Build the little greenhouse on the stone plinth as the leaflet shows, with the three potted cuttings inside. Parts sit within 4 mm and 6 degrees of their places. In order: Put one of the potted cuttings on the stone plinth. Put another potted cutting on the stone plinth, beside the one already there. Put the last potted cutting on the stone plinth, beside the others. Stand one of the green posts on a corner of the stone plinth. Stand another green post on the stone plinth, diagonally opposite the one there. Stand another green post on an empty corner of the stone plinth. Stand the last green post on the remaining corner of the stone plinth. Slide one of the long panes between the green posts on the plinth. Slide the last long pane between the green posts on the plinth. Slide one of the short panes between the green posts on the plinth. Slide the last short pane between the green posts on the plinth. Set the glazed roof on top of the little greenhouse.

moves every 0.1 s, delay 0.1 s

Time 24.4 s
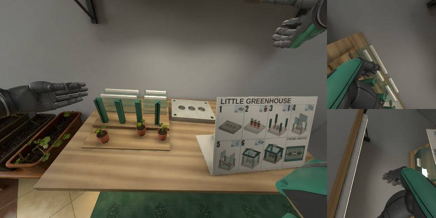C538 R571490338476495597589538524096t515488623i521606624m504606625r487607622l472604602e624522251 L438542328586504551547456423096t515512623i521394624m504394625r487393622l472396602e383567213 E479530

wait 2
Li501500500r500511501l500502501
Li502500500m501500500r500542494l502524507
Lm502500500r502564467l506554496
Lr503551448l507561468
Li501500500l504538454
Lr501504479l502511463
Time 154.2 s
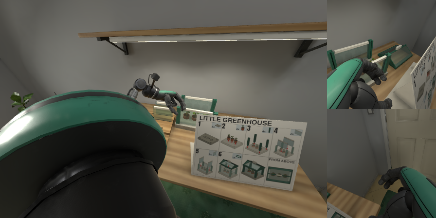C536 R628578244510571570599500486066t515506624i524587625m506587625r490540566l479539559e581540131 L517581356551571451430501428037t515479624i524427626m506427626r490460566l479461560e435593305 E560535

Re498513499
R501499501e499514501
Re498515499 L500500500
Re498514500
Re498514501
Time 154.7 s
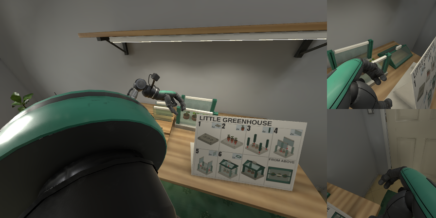C536 R628578244510571570599500486066t515506624i524587625m506587625r490540566l479539559e580547131 L517581356551571451430501428037t515479624i524427626m506427626r490460566l479461560e435593304 E560535

Re497516500
Re497518502
R500499500e496520502
Re495523504
Re494526505
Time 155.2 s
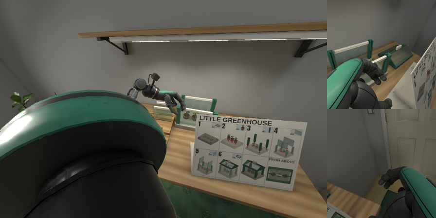C536 R628578244510571570599500486066t515506624i524587625m506587625r490540566l479539559e578557132 L517581356551571451430500428037t515479624i524427626m506427626r490460566l479461560e435593304 E560535

Re492530507
R499500501e491534510
R500499501e489537513
Re487540517
Re484541521
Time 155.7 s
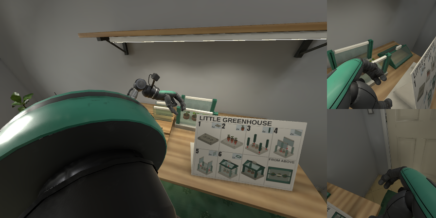C536 R628578244510571570599500486066t515506624i524587625m506587625r490540566l479539559e573575138 L517581356551571451430501428037t515479624i524427626m506427626r490460566l479461560e435593304 E560535

Re482541525
R500499500500500499500e481539529
Re479537533
R500499501e478534537
Re478530540
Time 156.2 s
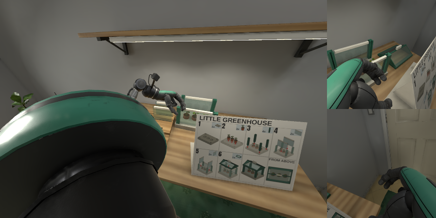C536 R628578244510571570599500486066t515506624i524587625m506587625r490540566l479539559e563595154 L517581356551571451430501428037t515479624i524427626m506427626r490460566l479461560e435593304 E560535

Re477527542
Re479521540
Re487512525
hold
hold
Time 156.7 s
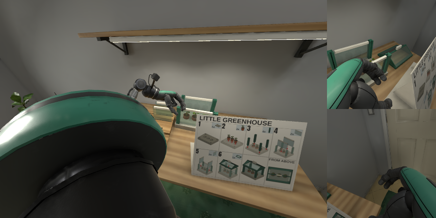C536 R628578244510571570599500486066t515506624i524587625m506587625r490540566l479539559e555604169 L517581356551571451430500428037t515479624i524427626m506427626r490460566l479461560e435593304 E560535

hold
R500496500e498498503 L500496500e502498501
R499489500e495492508 L500489500e503492501
R499480500e493484509 L500482500e503484500
R500474500e494479509 L499476500e502479501
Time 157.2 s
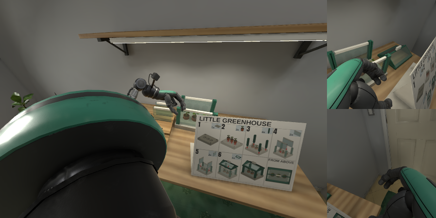C536 R628577244510571570599500486066t515506624i524587625m506587625r490540566l479539559e555603173 L518581357551571451430501428037t515479624i524427626m506427626r490460566l479461560e436592305 E560535

R500471500501500500500e497477511 L499472499e502477503
R500476500e496479508 L500475499e501478502
R500480500500500500500e495480505 L501479500e501479500
R501481500e495479504 L501480501e501480500
R500480500e495479505 L500480500e502480500
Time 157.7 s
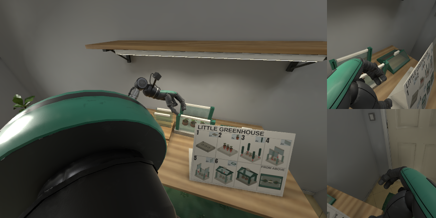C536 R631576246510570570599500486066t515506624i524587625m506587625r490540566l479539559e555604178 L520580358551571451430501429037t515479624i524427626m506427626r490460566l479461560e439593307 E560535

R500480500e495480506 L500480500e501480499
R500481500e495480506 L500481500e501480499
R500484500e493481506 L500483500e501481498
R500490500e490485505 L500489500e502485496
Re493493505
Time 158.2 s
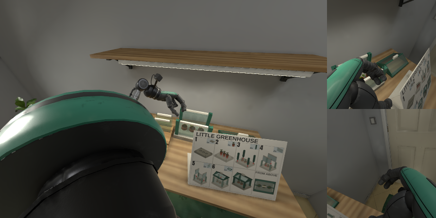C535 R632578246510570570599500486066t515506624i524587625m506587625r490540566l479539559e553605182 L521581359551571451430501428037t515479624i524427626m506427626r490460566l479461560e441594307 E560535

hold
hold
hold
hold
B500500501
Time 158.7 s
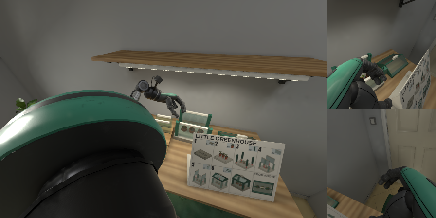C535 R632579246510571570599500486066t515506624i524587625m506587625r490540566l479539559e552606182 L521582359551571451430500428037t515479624i524427626m506427626r490460566l479461560e441596307 E560535

B500502506
B499506513
B499509521
B499512529
B498515537
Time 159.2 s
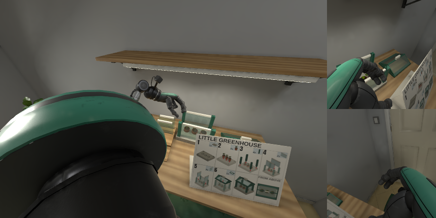C535 R632579247510570570599500486066t515506624i524587625m506587625r490540566l479539559e552606184 L521582359551571451430501428037t515479624i524427626m506427626r490460566l479461560e440596307 E560535

B498518544
B497521551
B497523557
B496526563
B496528568
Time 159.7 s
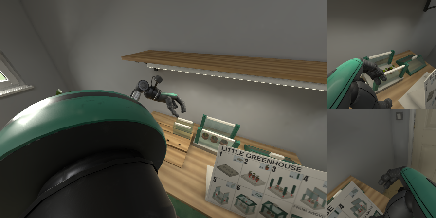C535 R632579246510570570599500486066t515506624i524587625m506587625r490540566l479539559e553606185 L521582359551571451430500428037t515479624i524427626m506427626r490460566l479461560e438596307 E560535

B495530573
B495531577
B495532580
B495534582
B494535584
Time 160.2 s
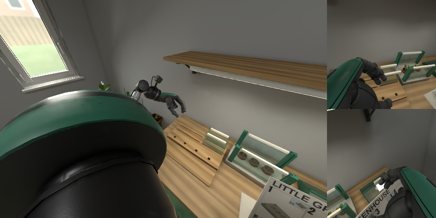C535 R632579246510571570599500486066t515506624i524587625m506587625r490540566l479539559e553606186 L521582359551571451430500428037t515479624i524427626m506427626r490460566l479461560e438596306 E560535

B494535586
B494534586
B494534585
B494534584
B495534582
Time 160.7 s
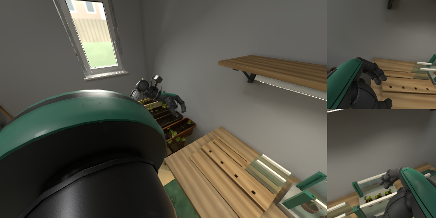C535 R632579246510571570599500486066t515506624i524587625m506587625r490540566l479539559e553606185 L521582359551571451430500428037t515479624i524427626m506427626r490460566l479461560e438595306 E560535

B495532580
B495531576
B495529572
B496528567
B497525562
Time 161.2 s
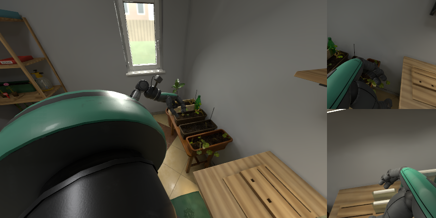C535 R632579246510571570599500486066t515506624i524587625m506587625r490540566l479539559e553606185 L521582359551570451430500428037t515479624i524427626m506427626r490460566l479461560e439595306 E560535

B497523556
B497520549
B498517542
B499514535
B499511528
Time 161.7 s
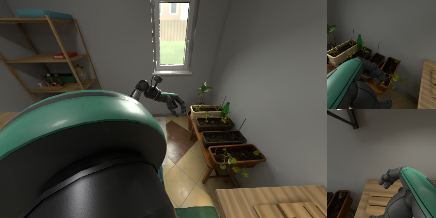C535 R632579246510571570599500486066t515506624i524587625m506587625r490540566l479539559e553606183 L521582359551570451430501428037t515479624i524427626m506427626r490460566l479461560e441595306 E560535

B499508520
B499505511
hold
hold
hold
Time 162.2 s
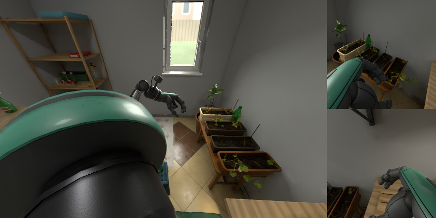C535 R632579246510571570599500486066t515506624i524587625m506587625r490540566l479539559e553606182 L521582359551570451430501428037t515479624i524427626m506427626r490460566l479461560e442595306 E560535

hold
hold
hold
E497500
E483500
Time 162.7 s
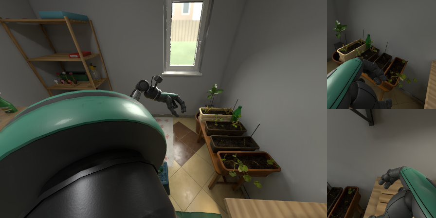C535 R632579246510571570599500486066t515506624i524587625m506587625r490540566l479539559e553606182 L521582359551571451430501428037t515479624i524427626m506427626r490460566l479461560e442595307 E560535

E458500
E427500
E396500
E369500
E349500
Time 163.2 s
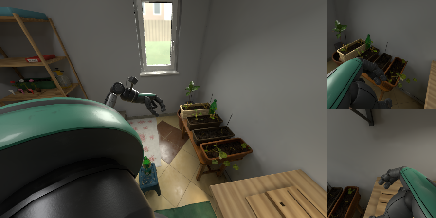C535 R620579287488570570598500518066t515506624i524587625m506587625r490540566l479539559e564606201 L479582359564571469456501410037t515479624i524427626m506427626r490460566l479461560e420595285 E541535

E338500
E335500
E341500
E355500
E376500
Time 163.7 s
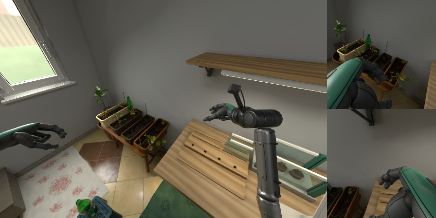C535 R535579357440570537552500585066t515506624i524587625m506587625r490540566l479539559e562606259 L388582300565571527538501407037t515479624i524427626m506427626r490460566l479461560e404595206 E493535

E405501
E438501
hold
hold
hold
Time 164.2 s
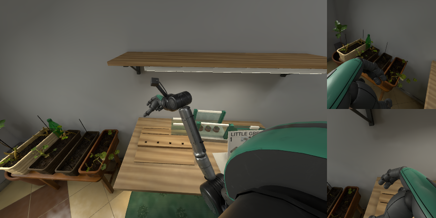C535 R480579361430570509513500599066t515506624i524587625m506587625r490540566l479539559e545606282 L369582249549571551572501431037t515479624i524427626m506427626r490460566l479461560e421595169 E469536

hold
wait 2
R502501501t500502500i500499500m500499500 L501500502i500501500m500501500
R509507506501500499500t500507500i500493500m500494500e519499504 L506502511500502500500
R518515512501499497500t500512500i500488500m500488500e531498504 L513504522500504500500t500495499i499503499m500503499r500500499l500500499
R529524519502499495500t500512500i500488500m500488500e531498498 L521506535500505499500t500498500i500503500m500503500r499500500l501500500
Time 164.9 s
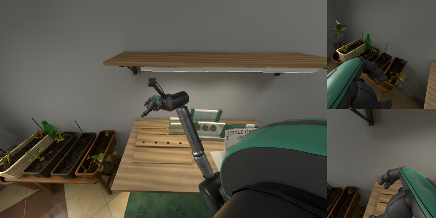C535 R481580362431571509512499599059t515510624i524583625m506584625r490540566l479539559e551606283 L370583251549571551571500430036t515479624i524428626m506428625r490460566l479461560e422596170 E469536

R536529525503499494500t500504500i499498500m500498500e527499493 L526507544500506499500t500499500i500501500m500501500l501500500
R538531526503499494500t501516497i499492499m500493498r500500498l500500499e526498492 L527509547501507500500t500496500i500503500m500502500r500500499l500500499
R538531526503499494500t500501500i500497500m500497500r500500501l500500501 L527509547501507500500t500501501i500501500m500501500r500500501l499500500
R538531526503499494500t500501500i500499500m500498500r500500501 L528509547501507499500t500497500i500502500m500503500r500500499l500500499
R539532526503499494500t501512498i499493499m500493499r500500499l500500499 L530509546501507499500t500501500i500499500m500499500r500500501l500500501
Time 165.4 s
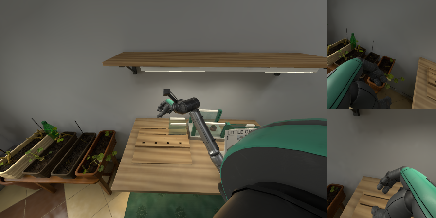C535 R500596374438578511509493599033t515524624i524571625m506572625r490540566l479539559e564605280 L384587273556570545562500422029t515476624i524432625m506431625r490460566l478461559e417597177 E469536

R539532526504500493500t500499500i500501500m501500500r500500499l500501500 L531509545501508499500m500499500
R539532526504500493500i500501500m500501500r500501500l500501500 L532509545500508499500
R538532526503499494500i501504501r500500501l500500501 L534509544500507499500
R538532525503499494500 L535509543501507499500
R537532525503500494500 L537509541501507500500
